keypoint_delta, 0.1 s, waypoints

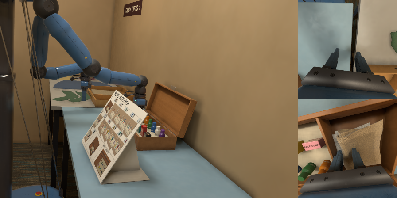R -16 469 1670, 0 100 0, -33 0 94, 31. L -406 451 1964, 0 100 0, -17 0 99, 50. Base. Camera 1344, 2 20 98, 99 -11 0

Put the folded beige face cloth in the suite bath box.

R500471500502501496499501505 L500500500500500500500500500 B500501500
